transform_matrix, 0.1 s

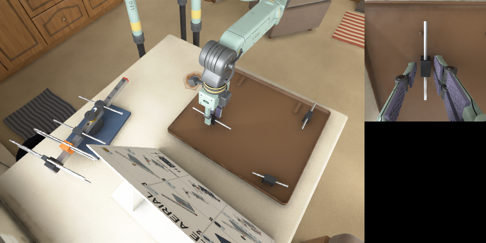R 654 27 41, 0 0 -100, -62 78 0, 32. Base. Camera 1043 -150 671, -53 10 -84, 26 97 -4
matrix: -0.781 -0.625 0.002 0.654 -0.625 0.781 0.005 0.027 -0.005 0.002 -1.000 0.041; gripper: 0.032
base: 0.000 0.000 0.000

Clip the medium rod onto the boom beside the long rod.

matrix: -0.780 -0.625 0.004 0.654 -0.625 0.780 0.006 0.027 -0.007 0.002 -1.000 0.035
